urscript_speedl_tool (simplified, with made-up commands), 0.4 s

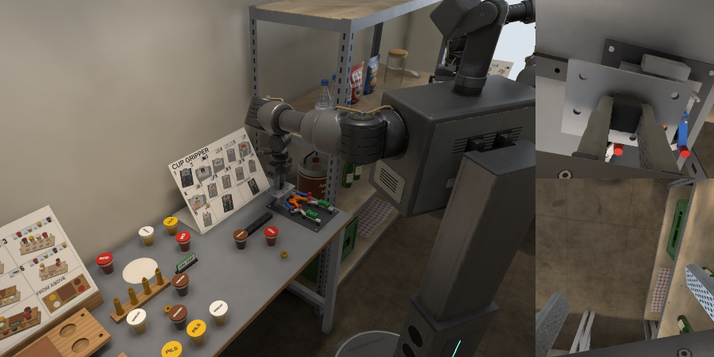R 637 507 1264, 1 100 0, -94 0 34, 110. L 39 868 1257, 0 100 0, 64 0 77, 23. Base. Camera 983, -1 55 83, 100 1 0

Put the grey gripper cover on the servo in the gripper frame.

right: speedl(in_tool([0.000, 0.000, 0.000, 0.00, 0.00, 0.00]), a=5)
right: rq_move(0)
left: speedl(in_tool([-0.023, 0.089, 0.073, 0.00, 0.00, 0.00]), a=5)
left: rq_move(224)
set_base([0.000, 0.000, 0.000])
